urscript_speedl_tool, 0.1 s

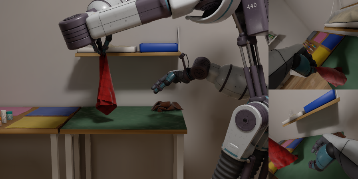R 105 271 1895, -82 58 -4, -5 -1 100, 34, tips 21 31 153, 30 86 155, 6 85 155. L -159 79 1884, -5 99 -12, 94 0 -34, 0, tips 21 -48 154, 31 -63 155, 6 -61 155. Base. Camera 1202, 0 14 99, 100 1 0

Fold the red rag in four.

speedl(in_tool([0.000, 0.000, 0.000, 0.00, 0.00, 0.00]), a=5) # right
rq_move(182) # right
set_thumb([0.000, 0.000, 0.000]) # right
set_index([0.000, 0.000, 0.000]) # right
set_middle([0.000, 0.000, 0.000]) # right
speedl(in_tool([0.000, 0.000, 0.000, 0.00, 0.00, 0.00]), a=5) # left
rq_move(255) # left
set_thumb([0.000, 0.000, 0.000]) # left
set_index([0.000, 0.000, 0.000]) # left
set_middle([0.000, 0.000, 0.000]) # left
set_base([0.000, 0.000, 0.00])
